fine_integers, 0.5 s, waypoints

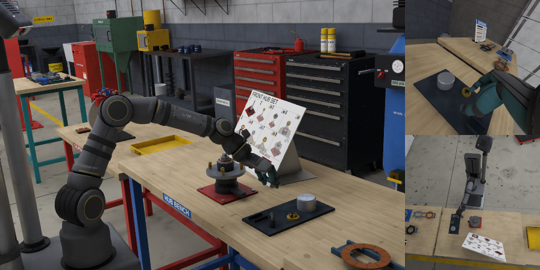R 598 -103 105, 38 8 -92, 25 -97 2, 20, tips 12 17 104, 13 62 106, 5 36 62. Base. Camera -144 -1150 639, 43 86 -28, 88 -47 -7
59755,-10255,10480,-30201,-3945,-6154,1971,1231,1666,10432,1260,6179,10550,549,3615,6187,0,0,0

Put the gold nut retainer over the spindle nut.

61086,-17253,4658,-30157,-1167,-8115,1972,1218,1662,10435,1248,6191,10551,548,3618,6201,-3,4,1
